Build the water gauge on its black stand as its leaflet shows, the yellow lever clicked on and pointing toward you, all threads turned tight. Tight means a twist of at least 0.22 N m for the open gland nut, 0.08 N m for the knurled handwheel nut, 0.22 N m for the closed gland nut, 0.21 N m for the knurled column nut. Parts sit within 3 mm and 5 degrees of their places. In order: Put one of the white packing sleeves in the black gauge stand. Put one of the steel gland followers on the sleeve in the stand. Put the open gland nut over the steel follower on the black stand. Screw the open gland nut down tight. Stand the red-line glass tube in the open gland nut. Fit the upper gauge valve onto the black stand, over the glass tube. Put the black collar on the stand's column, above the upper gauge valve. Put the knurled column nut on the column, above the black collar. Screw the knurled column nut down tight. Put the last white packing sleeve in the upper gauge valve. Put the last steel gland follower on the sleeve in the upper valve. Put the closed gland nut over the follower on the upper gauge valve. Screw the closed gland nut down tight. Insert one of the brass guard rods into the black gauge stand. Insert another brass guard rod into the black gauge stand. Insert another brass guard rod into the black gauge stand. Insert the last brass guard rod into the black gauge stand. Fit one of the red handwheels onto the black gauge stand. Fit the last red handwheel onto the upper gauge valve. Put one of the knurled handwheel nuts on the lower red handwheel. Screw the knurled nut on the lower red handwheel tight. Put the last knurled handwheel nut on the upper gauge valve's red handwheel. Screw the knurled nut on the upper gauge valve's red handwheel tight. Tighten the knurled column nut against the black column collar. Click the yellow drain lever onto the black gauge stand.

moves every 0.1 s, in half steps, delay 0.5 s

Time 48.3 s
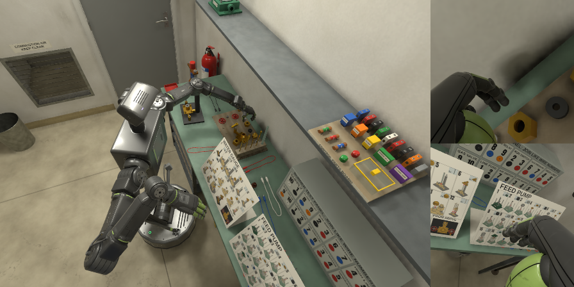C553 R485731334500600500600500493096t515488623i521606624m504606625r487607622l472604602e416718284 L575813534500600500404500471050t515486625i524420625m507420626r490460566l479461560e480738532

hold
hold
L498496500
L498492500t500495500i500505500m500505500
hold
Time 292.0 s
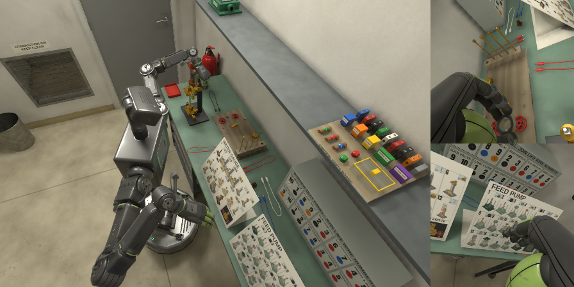C553 R493731325500600500600500495096t515488623i521606624m504606625r487607622l472604602e425718273 L485746548500600500431500572021t515472624i523436625m506435625r490457556l478458551e406716535

hold
hold
hold
hold
L504498497
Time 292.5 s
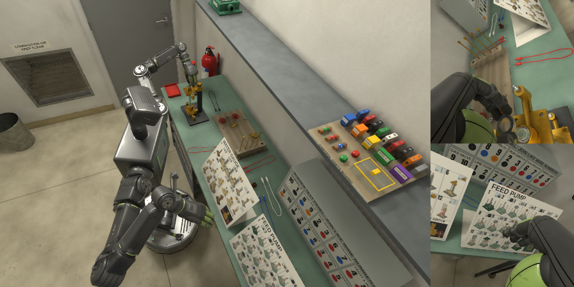C553 R492731325500600500600500495096t515488623i521606624m504606625r487607622l472604602e425718273 L467748558501600500436500577021t515472624i523436625m506435625r490457556l478458551e400717533

L504498496
Lm500508497
hold
L503498499
hold
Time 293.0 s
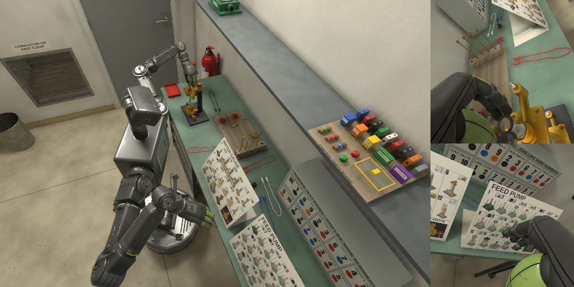C553 R493731325500600500600500495096t515488623i521606624m504606625r487607622l472604602e425717273 L467748558500600500436500577021t515472624i523436625m506435625r490457556l478458551e400717533

L501500498
L498506499501502498500
L496512500502500496500
L496514500502500496500
L496510500500500496500
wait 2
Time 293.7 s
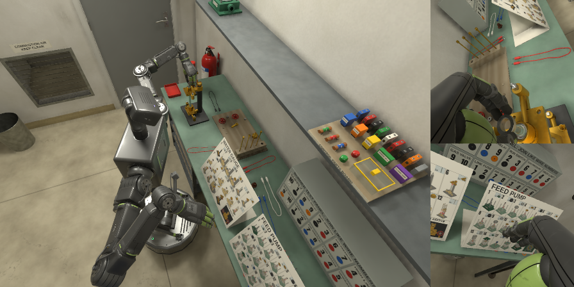C553 R493731325500600499600500495096t515488623i521606624m504606625r487607622l472604602e425717273 L467749558500600500437500578021t515472624i523436625m506435625r490457556l478458551e400717533

hold
L503502499
L503508499
L501508498
L501506498
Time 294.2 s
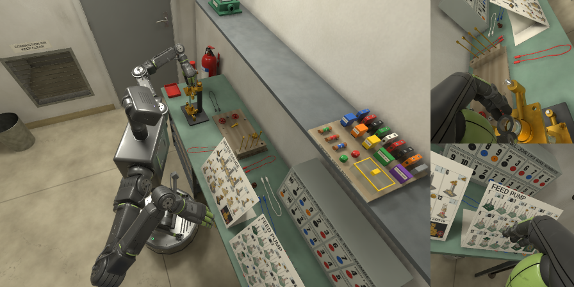C553 R493731325500600499600500495096t515488623i521606624m504606625r487607622l472604602e425717273 L466751559503600501437502577021t515472624i523436625m506435625r490457556l478458551e398718532

hold
L503500499
hold
hold
hold
L501502498
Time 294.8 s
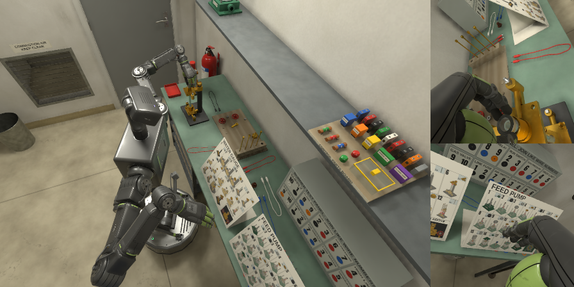C553 R493731325500600499600500495096t515488623i521606624m504606625r487607622l472604602e425717273 L466753559503600501437501577021t515472624i523436625m506435625r490457556l478458551e398719532

L501506498
L501508498
L503508499
L503506499
hold
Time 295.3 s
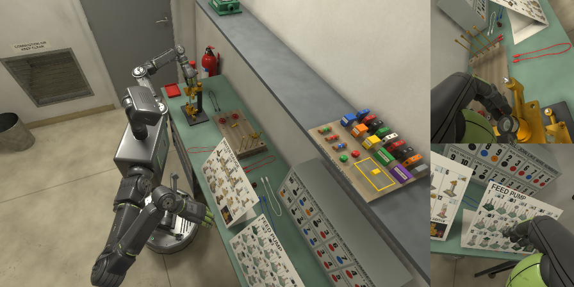C553 R493731325500600500600500495096t515488623i521606624m504606625r487607622l472604602e425717273 L467754559503600501437502577021t515472624i523436625m506435625r490457556l478458551e398719532

hold
L503502499
L503498499t500491498i500502499m500505498
Lt500497500i500501500m500502500
Lt500501500i500499500m500499500
Lt500503500i500497500m500497500
Lt500505500i500495500m500495500
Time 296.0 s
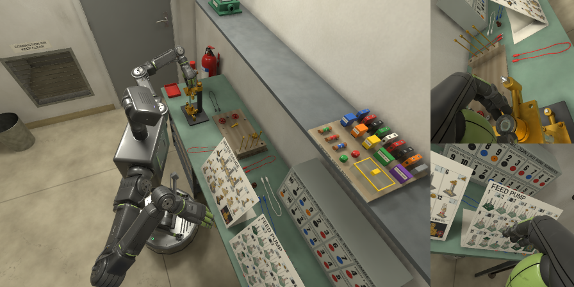C553 R492731325500600500600500495096t515488623i521606624m504606625r487607622l472604602e425718273 L466755558503600501437502577021t515472624i523436625m506436624r490457556l478458551e398719532

Lt500506499i500493500m500493500r500502504l500502504
Lt500504500r500501504l500501503
Lt500501500r500502507l501502506
L501496498
L501488498m500500501r500500504l500500503
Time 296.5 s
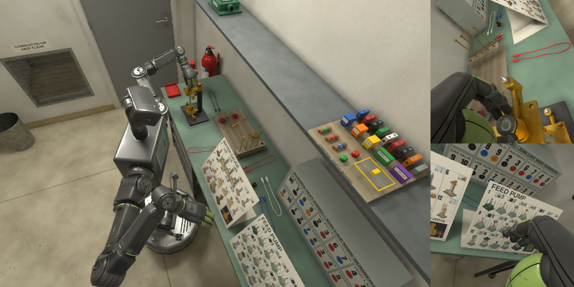C553 R493731325500600500600500495096t515488623i521606624m504606625r487607622l472604602e425717273 L466755558503600501437501577026t515475625i523434625m506434625r490457556l478458551e398719532

L503480499r500500502l500500502
L503470499r500500502l500500502
L501464498
L501470498
L501478498r500500501
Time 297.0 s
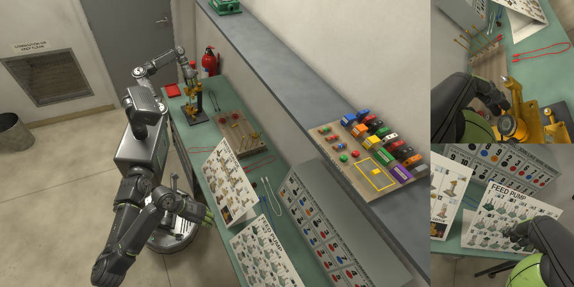C553 R493731325500600499600500495096t515488623i521606624m504606625r487607622l472604602e425717273 L466754559503600501437501577036t515479625i523428625m506427625r490459563l479461557e398719532

L501488498
hold
hold
L523498489502496501500t500508500i500492501m500493500
L548498477502494501500
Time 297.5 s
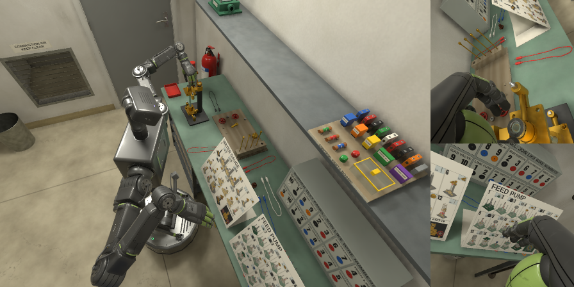C553 R493731325500600499600500495096t515488623i521606624m504606625r487607622l472604602e425717273 L467747559503600501437501577036t515479625i523428625m506428626r490459565l478461559e399717532

L571498466500490500500i500493500
L587498461500488500500
L592500459500486500500
L592500459500486500500
L592498459500486500500
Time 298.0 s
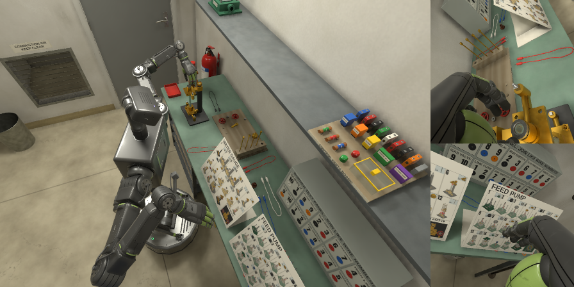C553 R492731325500600499600500495096t515488623i521606624m504606625r487607622l472604602e425717273 L470746557503600501435501576042t515482625i524424626m506424626r490459566l478461559e401717533

L592498459500486500500
L591498458500486500500
L591498458500486500500
L591498458500486500500
L591498458500486500500
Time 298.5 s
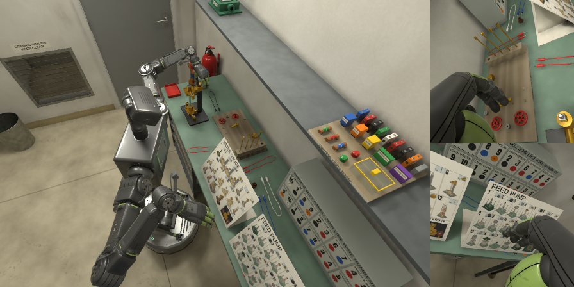C553 R493731325500600499600500495096t515488623i521606624m504606625r487607622l472604602e425717273 L493746547502600501427501568051t515487625i524420625m506421626r490459566l478461559e413717538

L591498458500486500500
L591500458503486499500
L591502458503486499500
L591504458500486500500
L586516458500488500500
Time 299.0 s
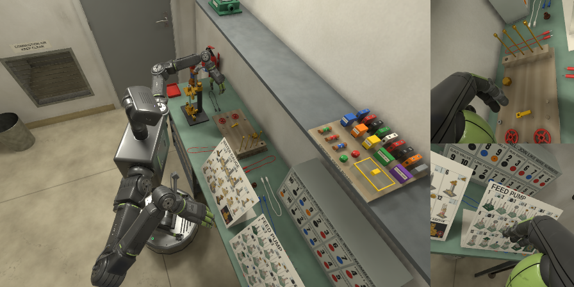C553 R493731325500600499600500495096t515488623i521606624m504606625r487607622l472604602e425717273 L518746536501600501418501558051t515487625i524420625m506421626r490459566l478461559e432720541

L582530461501488498500
L574546465501488498500
L565560470501490498500e545516482
L556570473501492498500
L550576476501492498500
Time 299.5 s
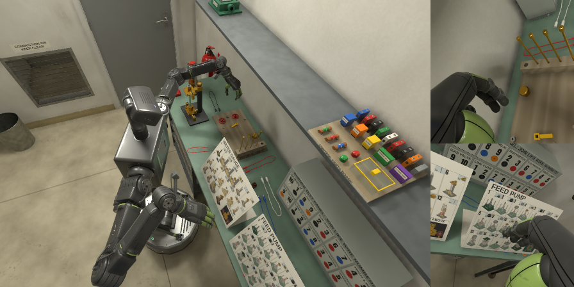C553 R493731325500600499600500495096t515488623i521606624m504606625r487607622l472604602e425717273 L543747524500600500411500546051t515487625i524420625m506421626r490459566l478461559e456728538

L547582479500492500500
L547582479500492500500
L547582479501492498500
L547580479501492498500
L545580478500492500500
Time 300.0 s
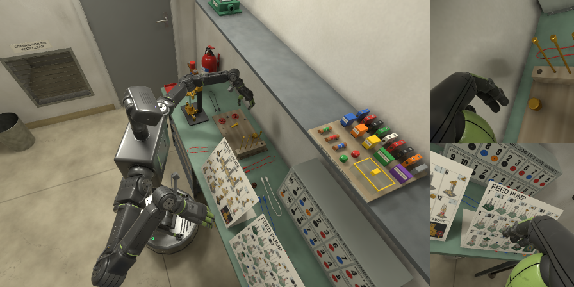C553 R493731325500600500600500495096t515488623i521606624m504606625r487607622l472604602e425718273 L563763516500600500407500538051t515487625i524420625m506421626r490459566l478461559e469734533

L545580478500494500500
L547580479501494498500
L545576478501492498500
L534560481
L523540489501496498500
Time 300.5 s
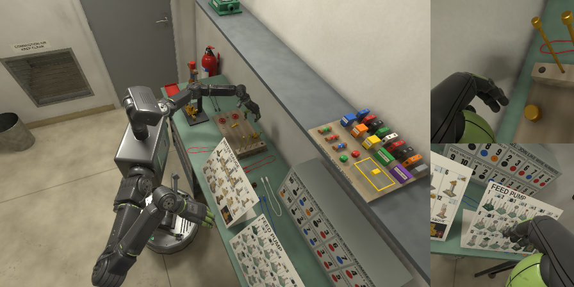C553 R493731325500600500600500495096t515488623i521606624m504606625r487607622l472604602e425718273 L576787510500600500405500531051t515487625i524420625m506421626r490459566l478461559e480743524

L511518496
L501502498
hold
hold
hold
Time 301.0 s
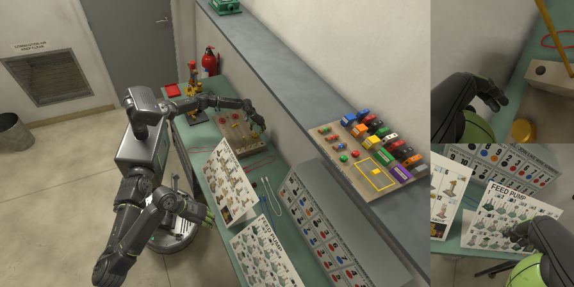C553 R493731325500600500600500495096t515488623i521606624m504606625r487607622l472604602e425718273 L588807504499600500403499525051t515487625i524420625m506421626r490459566l478461559e491751512

hold
L497496501
L495496502
hold
hold
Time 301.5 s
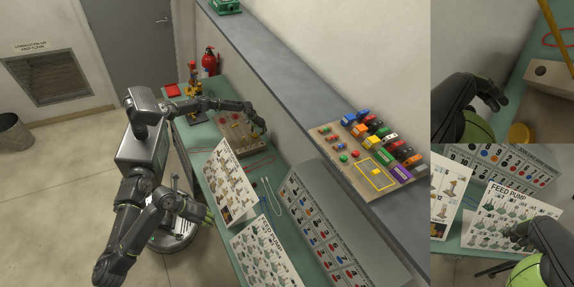C553 R493731325500600500600500495096t515488623i521606624m504606625r487607622l472604602e425718273 L589808504500600500403500524051t515487625i524420625m506421626r490459566l478461559e491751511

hold
L497512501
L496526504
L493540505
L493548505
L494542504
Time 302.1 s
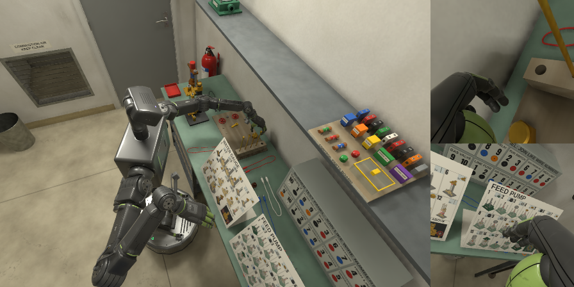C553 R493731325500600500600500495096t515488623i521606624m504606625r487607622l472604602e425718273 L589808504500600500403500524051t515487625i524420625m506421626r490459566l478461559e491751512

L497528501
L497512501
hold
hold
L498496499m501499500e504490500
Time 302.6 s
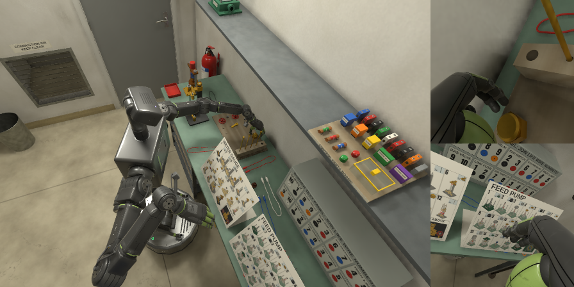C553 R493731325500600500600500495096t515488623i521606624m504606625r487607622l472604602e425718273 L588819505500600500403500524051t515487625i524420625m506421626r490459566l478461559e491756509

L498492499t500494500i500505500m501505500
hold
Li500505500m500505500
Lt500495500i500505500m500505500
Lt500496500i500505500m500505500
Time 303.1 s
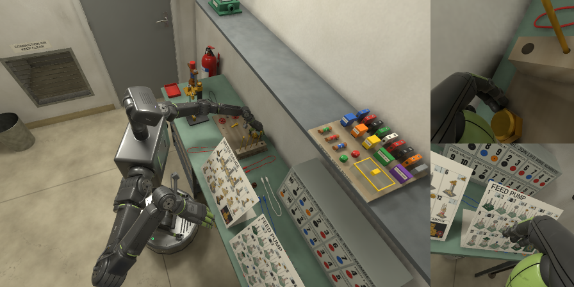C553 R493731325500600500600500495096t515488623i521606624m504606625r487607622l472604602e425718273 L588820505500600500403500524051t515487625i524420625m506421625r490459566l478461559e491755508

Lt500496500i500505500m500505500
Lt500501500i500505500m500502500
Lt500498500i500501500
Lt500490498i500502499m499504498r500500499
Lt501483496i499504499m499506498r500500497l501500497
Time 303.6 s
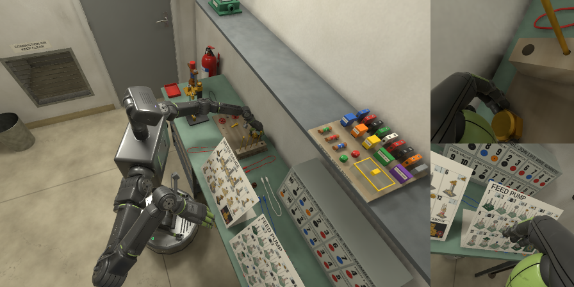C553 R493731325500600500600500495096t515488623i521606624m504606625r487607622l472604602e425718273 L588820505500600500403500524037t515480625i524427625m507428625r490459566l478461559e491755509

L497496501t502480495i499507498m499508497
L497490501i499508498r500500497
L497484501t501483496i499510498m500510497r500500497l501500498
L498474499l500500498
L498466499r500500497l500500498
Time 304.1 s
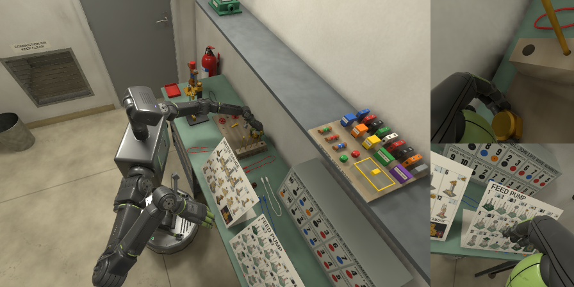C553 R493731325500600500600500495096t515488623i521606624m504606625r487607622l472604602e425718273 L588820505500600500403500524034t515478625i524429625m506429625r490459565l479461559e491755509

L498458499i499509498r500500497l500500498
L498456499
L499470502m500509497r500499497l500499498
hold
hold
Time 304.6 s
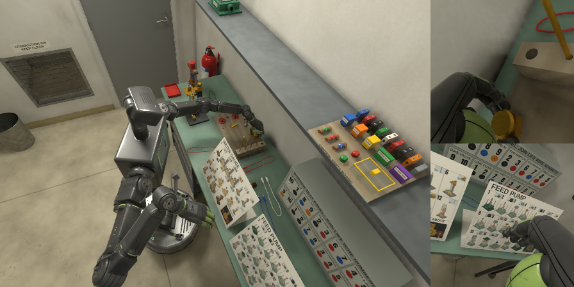C553 R493731325500600500600500495096t515488623i521606624m504606625r487607622l472604602e425718273 L588815505500600500403500524033t515477624i523429625m506430625r490460561l479461555e490753511

Lr499499499l500499499
L496492498
L494474499
L492450503500498500500t500483496r500499499l500499499
L489424504500496500500
L487406503
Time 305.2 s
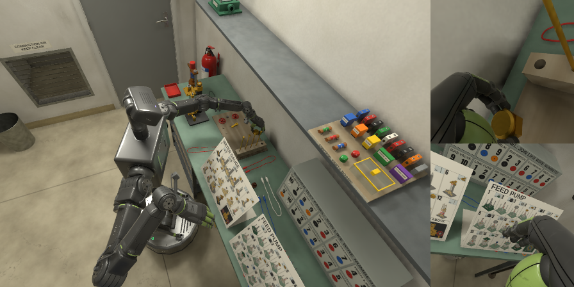C553 R493731325500600500600500495096t515488623i521606624m504606625r487607622l472604602e425718273 L588810505500600500403500524033t515477624i523429625m507430625r490459557l479460552e490751512

L485400504500496500500
L485398504500496500500
L487398504500496500500
L487400504500496500500e501456512
L485400504499496502500
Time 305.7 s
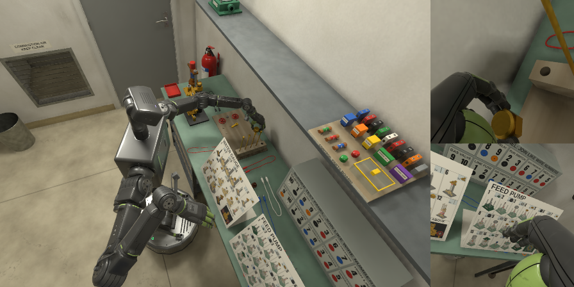C553 R493731325500600500600500495096t515488623i521606624m504606625r487607622l472604602e425718273 L586798506500600500403500523033t515477624i523429625m507430625r490457556l478458551e487745518

L479400505499496502500
L469406509500492500500
L455414513500488500500
L436434521500482500500
L418454526500476500500
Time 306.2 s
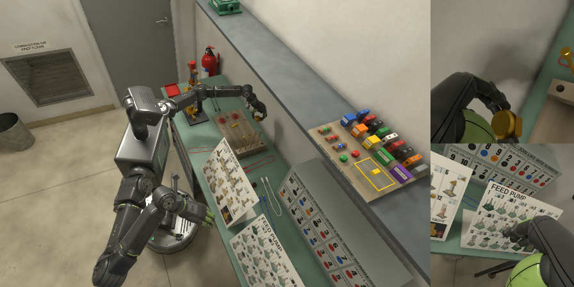C553 R493731325500600500600500495096t515488623i521606624m504606625r487607622l472604602e425718273 L583771507500600500402500519033t515477624i523429625m507430625r490457556l478458551e485735522

L409476530500474500500
L406490531500474500500
L404496530499474502500
L404498530499472502500
L406498531499472502500
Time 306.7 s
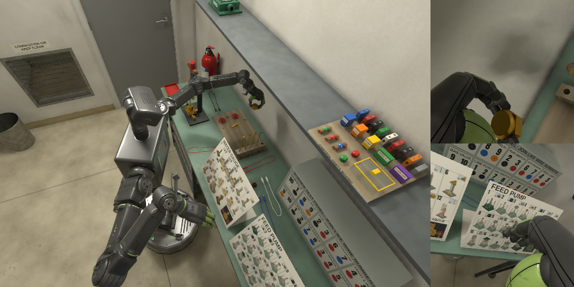C553 R493731325500600500600500495096t515488623i521606624m504606625r487607622l472604602e425718273 L570749511500600500400500507033t515477624i523429625m507430625r490457556l478458551e475729530

L404496530500474500500
L404496530500474500500
L407498529499474502500
L426496523499478502500e429490502
L450496515499486502500e452494498
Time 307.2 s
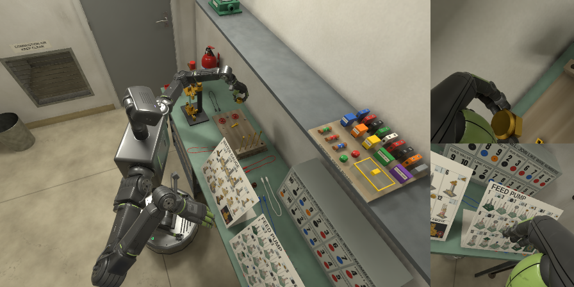C553 R493731325500600500600500495096t515488623i521606624m504606625r487607622l472604602e425717273 L545747520500600500402500481033t515477624i523430625m507430625r490457556l478458551e450726539

L477498506e480500499
L494500499502498501500e496502500
Le500500500
hold
L500496500499500502500
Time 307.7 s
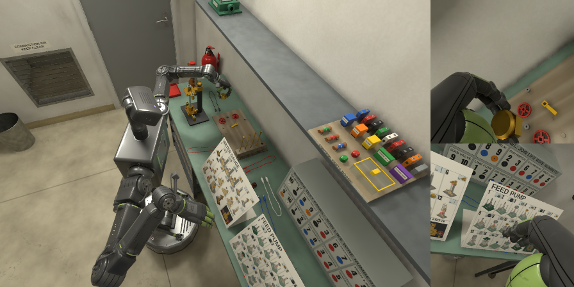C553 R493731325500600500600500495096t515488623i521606624m504606625r487607622l472604602e425717273 L522747527500600500409500460033t515477624i523430625m507430625r490457556l478458551e429721541

hold
hold
hold
B494503500
B483508500
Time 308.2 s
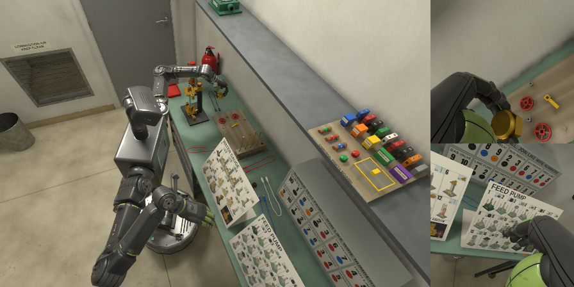C553 R493731325500600500600500495096t515488623i521606624m504606625r487607622l472604602e425717273 L520747528500600500409500458033t515477624i523430625m507430625r490457556l478458551e428721541

B471514499
L485496508499500497500 B462520499
B453524499
B448527499
B445528498
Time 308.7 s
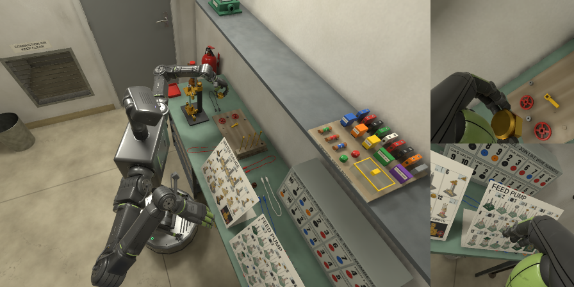C553 R492732326499600500600501495096t515488623i521606624m504606625r487607622l472604602e422717275 L519747529499600500409499458033t515477624i523430625m507430625r490457556l478458551e425721542

B445528498
B448526499
B453524500
B460520499
B469515499
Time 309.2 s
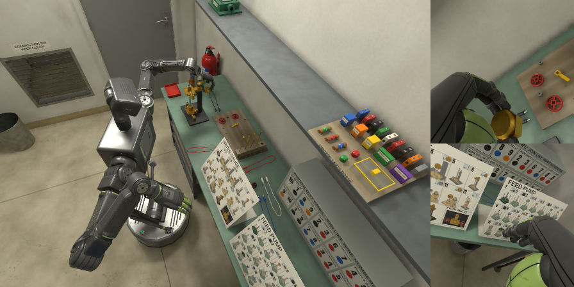C553 R464731341500600500600500495096t515488623i521606624m504606625r487607622l472604602e397718289 L492747544500600500409500458033t515477624i523430625m507430625r490457556l478458551e400721557

L508498493 B480510499
B492505500
hold
hold
hold
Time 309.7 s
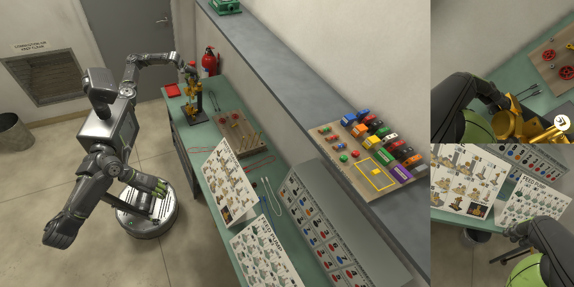C553 R440731355501600499600499494096t515488623i521606624m504606625r487607622l472604602e373718303 L469747557500600500409500459033t515477624i523430625m507430625r490457556l478458551e378721570

hold
hold
hold
hold
Lt502483496
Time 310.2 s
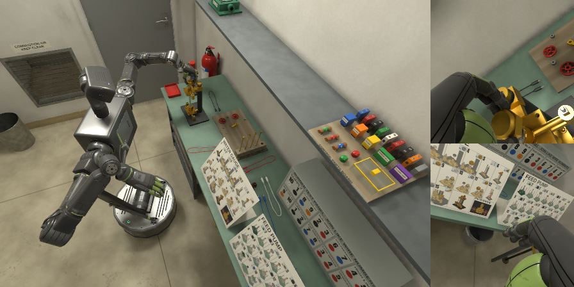C553 R440731355500600500600500494096t515488623i521606624m504606625r487607622l472604602e371718304 L469747558500600500409500459033t515477624i523430625m507430625r490457556l478458551e376721572

hold
hold
L496498498
L492498498
hold
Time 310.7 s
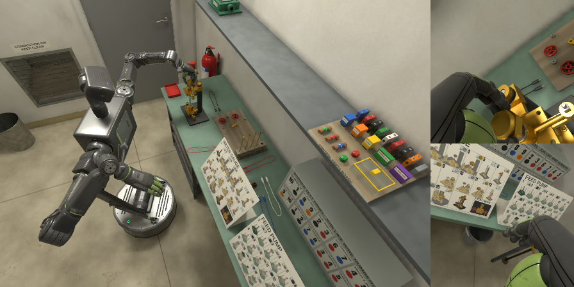C553 R439731356500600499600500494096t515488623i521606624m504606625r487607622l472604602e371717304 L468747558500600500409500459033t515477624i523430625m507430625r490457556l478458551e376721572

hold
hold
L498502499
L497508501
L497514501
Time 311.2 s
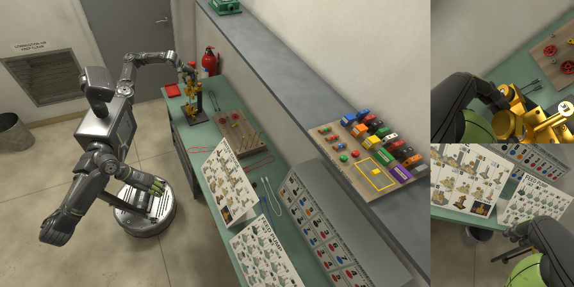C553 R439731355500600500600500494096t515488623i521606624m504606625r487607622l472604602e371717304 L467747558500600500409500459033t515477624i523429625m507430625r490457556l478458551e375721572

L496518500
L498516499
L498510499
hold
L500502500
hold
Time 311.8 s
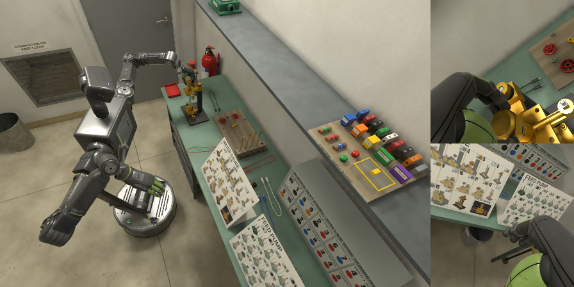C553 R439731355500600500600500494096t515488623i521606624m504606625r487607622l472604602e371717304 L467750558500600500409500459033t515477624i523429625m507430625r490457556l478458551e373720571

hold
hold
hold
L499502502
hold
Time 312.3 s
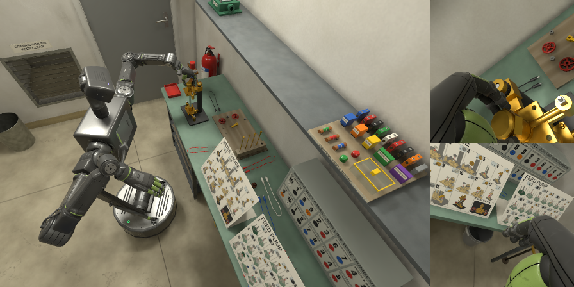C553 R439731355500600500600500494096t515488623i521606624m504606625r487607622l472604602e371717304 L467752558500600500409500459033t515477624i523430625m507430625r490457556l478458551e373720571

L498500499
hold
L499502497
hold
hold
L501500498
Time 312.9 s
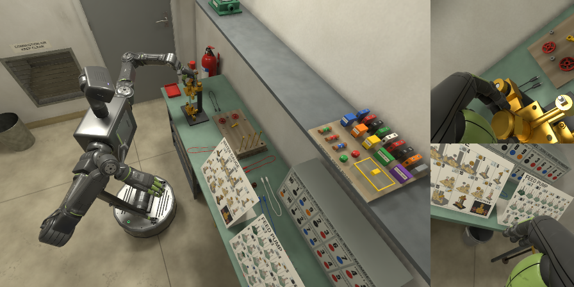C553 R439731355500600500600500494096t515488623i521606624m504606625r487607622l472604602e371717304 L467752558500600500409500459033t515477624i523430625m507430625r490457556l478458551e373720571

hold
L503502499
Lt500483496i500509498
L502500501
hold
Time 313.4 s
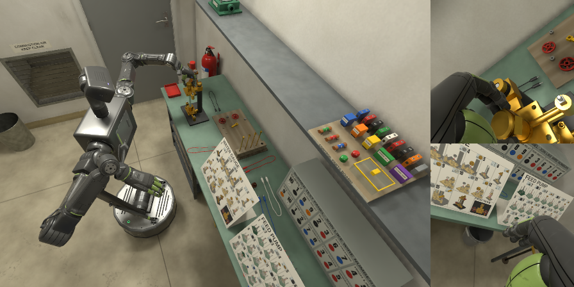C553 R439731355500600500600500494096t515488623i521606624m504606625r487607622l472604602e371717304 L467752558500600500409500459033t515477624i523430625m507430625r490457556l478458551e373720571

L500502500
L498502499
hold
hold
L500492500
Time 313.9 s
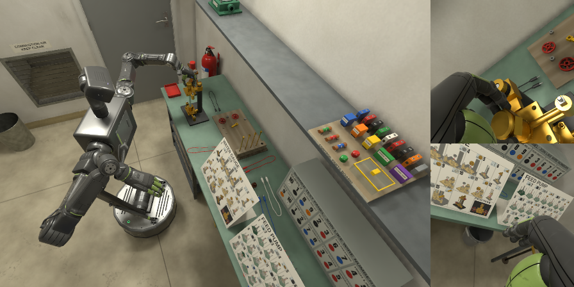C553 R439731355500600500600500494096t515488623i521606624m504606625r487607622l472604602e371717304 L467752558500600500409500459033t514478624i524430625m507430625r490457556l478458551e373720571

L498484499t502483496
L500486500
hold
L499496497
L499496497
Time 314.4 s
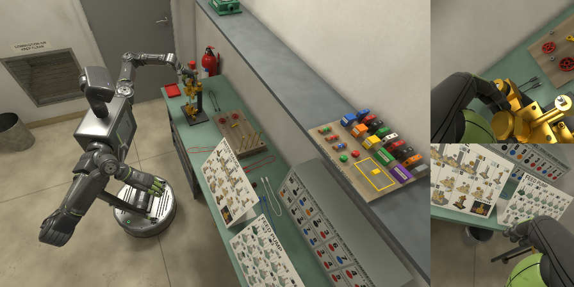C553 R439731355500600500600500494096t515488623i521606624m504606625r487607622l472604602e371717304 L467751558500600500409500459033t514478624i524430625m507429625r490457556l478458551e373720571

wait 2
L500502500504500497500
L501508498506500496500
L498510499506500496500t503483496
L498508499
L500508500
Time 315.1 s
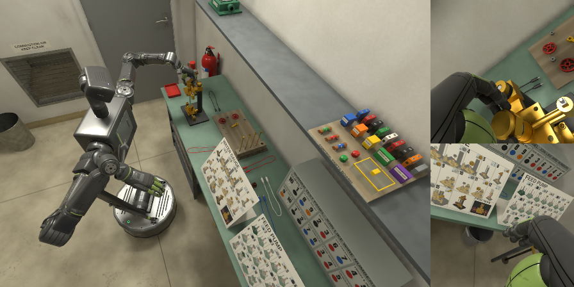C553 R439731355500600500600500494096t515488623i521606624m504606625r487607622l472604602e371717304 L467750558500600500409500459033t515478624i524430625m507430625r490457556l478458551e373720571

hold
hold
hold
hold
hold
